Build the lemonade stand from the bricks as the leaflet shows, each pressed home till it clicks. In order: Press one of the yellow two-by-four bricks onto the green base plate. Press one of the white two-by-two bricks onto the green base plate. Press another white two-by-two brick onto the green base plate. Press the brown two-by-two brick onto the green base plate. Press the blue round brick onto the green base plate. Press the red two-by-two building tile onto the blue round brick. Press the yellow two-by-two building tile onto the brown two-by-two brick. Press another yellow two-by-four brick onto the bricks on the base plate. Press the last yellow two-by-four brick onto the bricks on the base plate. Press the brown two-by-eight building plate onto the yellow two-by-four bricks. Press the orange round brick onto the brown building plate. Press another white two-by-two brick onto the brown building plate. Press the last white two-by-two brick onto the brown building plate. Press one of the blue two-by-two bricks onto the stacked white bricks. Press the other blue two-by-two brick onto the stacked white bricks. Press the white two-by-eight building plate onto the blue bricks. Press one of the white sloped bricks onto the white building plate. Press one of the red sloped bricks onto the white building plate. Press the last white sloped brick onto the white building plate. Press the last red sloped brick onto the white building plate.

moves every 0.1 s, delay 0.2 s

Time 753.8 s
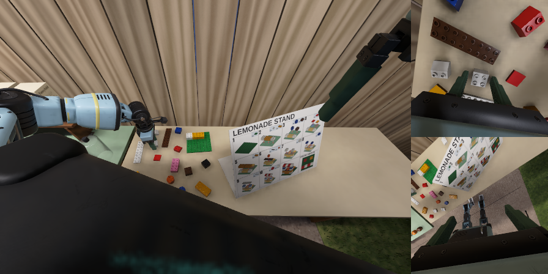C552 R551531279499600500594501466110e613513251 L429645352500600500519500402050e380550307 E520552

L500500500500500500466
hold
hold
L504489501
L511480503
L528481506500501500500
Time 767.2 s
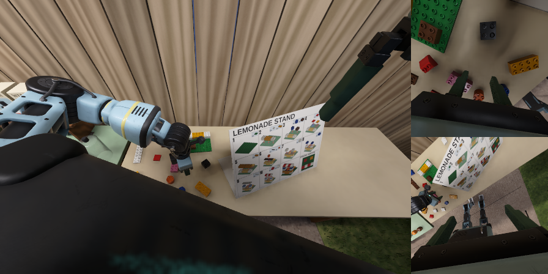C552 R551530279499600500594501466110e613513250 L474636312501600501536501407050e403552321 E520552

L496501469500490501500
L497500478499491501500
L498500488499494500500
hold
hold
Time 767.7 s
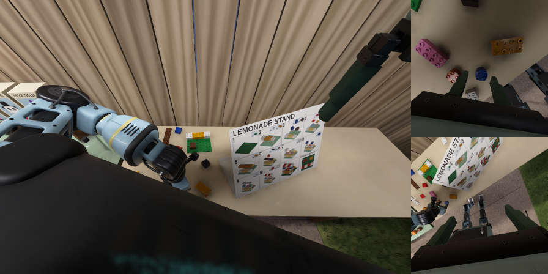C552 R551531279499600500594501466110e613513250 L471636293500600500554500416050e403557320 E520552

hold
L500511501
L500520501e504509500
L500520499e505508500
L500513500
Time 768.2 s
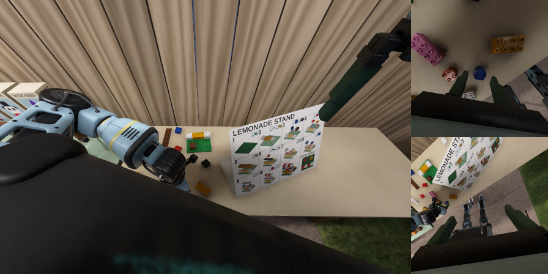C552 R551530279499600500594501466110e613513250 L471640292500600500555500417050e403559319 E520552

L500506500
L500503500
hold
L500500500500500500460
L500499500500500500460
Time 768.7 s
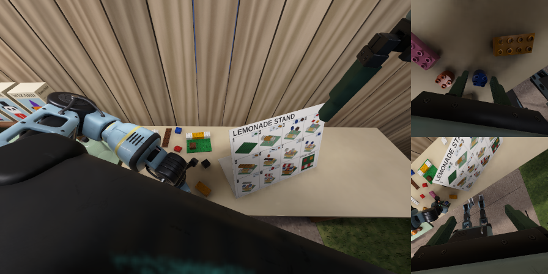C552 R551530279499600500594501466110e613513250 L471645292500600500555500417050e404561319 E520552

L500500500500500500460
L500500500500500500469
hold
hold
L501490503
L503481509500502500500
